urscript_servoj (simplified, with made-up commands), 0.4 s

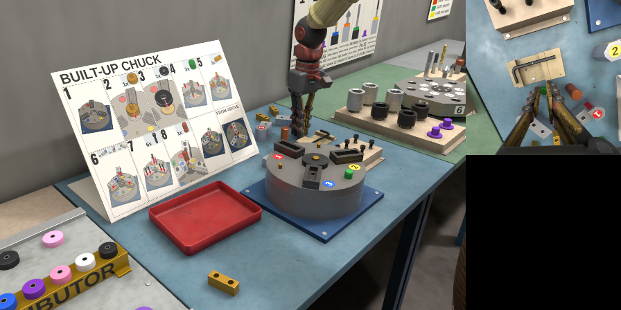R joints -4 41 26 72 0 40 4, 708 44 24, 0 0 -100, 0 100 0, 14. Torso joints 204. Camera -93 780 507, 75 -47 -47, -53 -85 1
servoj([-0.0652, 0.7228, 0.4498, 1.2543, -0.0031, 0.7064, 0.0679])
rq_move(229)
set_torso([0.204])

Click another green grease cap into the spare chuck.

servoj([-0.0662, 0.7053, 0.4481, 1.2643, -0.0032, 0.7154, 0.0689])
rq_move(242)
